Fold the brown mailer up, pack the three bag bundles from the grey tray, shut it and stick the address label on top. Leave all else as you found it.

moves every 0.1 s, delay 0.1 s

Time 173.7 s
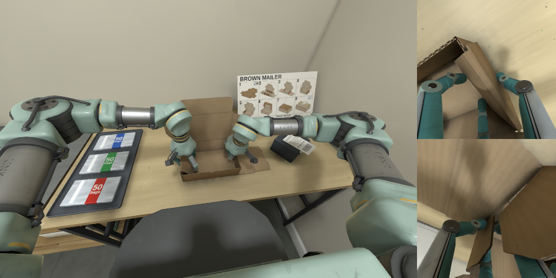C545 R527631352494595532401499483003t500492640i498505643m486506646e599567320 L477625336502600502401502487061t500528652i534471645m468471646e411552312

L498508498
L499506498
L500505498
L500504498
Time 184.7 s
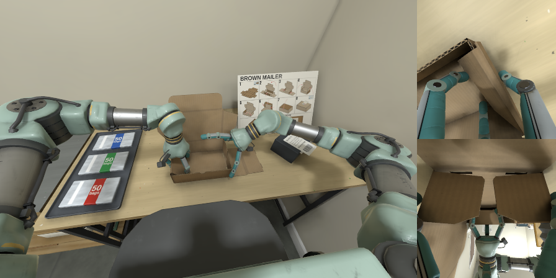C545 R508615340419558487484459410142t500391627i594554630m407554630e612577306 L470626334499600499401498486070t500534653i535474648m459468646e407551309

Ri500501500
R499498499t500508506i499500500m507495505
R500498500t500512510i499500500m511493508
R501498500t500512510i500499500m511493508
R502498500t500499499m510494508
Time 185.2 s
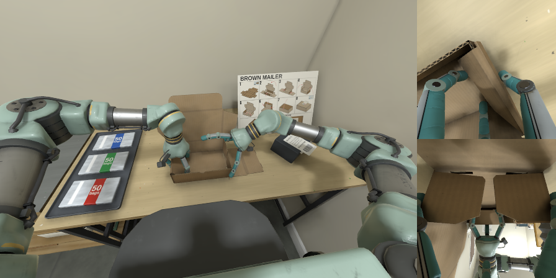C545 R509615341419558488484459410142t500400635i593554631m417548637e612577306 L470626334499600499401498486071t500534653i537475648m459468646e406551309

Ri502501499m511494508
R501499499m510495507
R502499500t500499500i499500500
R503499500t500508505i489494508m508495503
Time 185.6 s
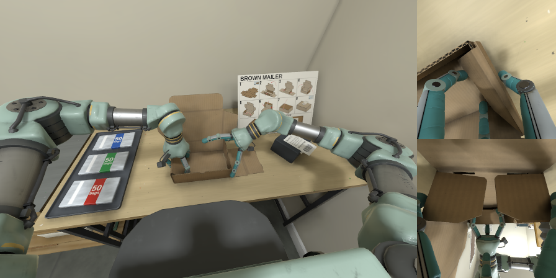C545 R509615341419558488484459410142t500396631i594555629m426543645e613577306 L470626334499600499401499486071t500534653i537474648m459468646e407551309

R503498500t500517510i479487515m520488506
R502498500t500513507i484491512m514492504
R501498500t500514507i482489510m514492504
Rt500513507i482488509m510495503 Li505492499
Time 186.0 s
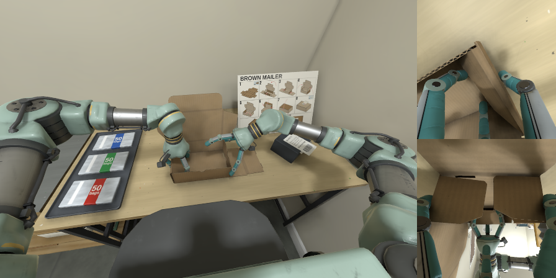C545 R510615341419558488484459410142t500406638i586552636m442533650e613577305 L470626334499600499401498486071t500534653i538475648m459468646e406551309

R499498499t500513507i481486510m509495503 Li509487499
Rt500515507i479484510m511494502 Li510484498
Rt500515507i477485511m511493502 Li509488498
Rt500518507i475483511m511493500 Li500501500
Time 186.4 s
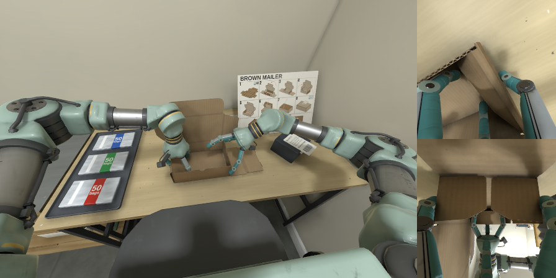C545 R511614341419558488484459410141t500411642i581550637m456525653e613577305 L469626334498600499401498487083t500534653i548459646m459468646e406551309

Rt500519507i475480512m509495500 Li495508501m500501501
Ri474478512m507496499 Li494510501
Rt500519506i474476512m506497499
Rt500514505i481480511m496502500 Li498503501
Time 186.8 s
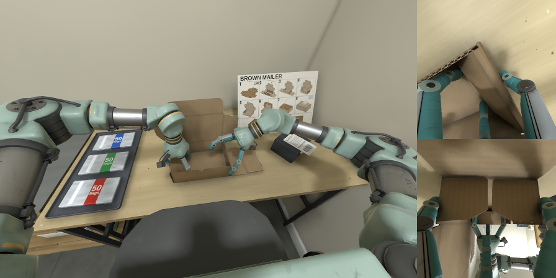C545 R511614342420558488484460410134t500412643i580552638m464521652e614576305 L469626334498600499401498487077t500535653i543468647m459469647e406551309

Rt500509504i487484509m486508500 Lm500501499
Rt500505502i491486507m480511499
Rt500503501i493489506m480512497 L500500499
L499501499
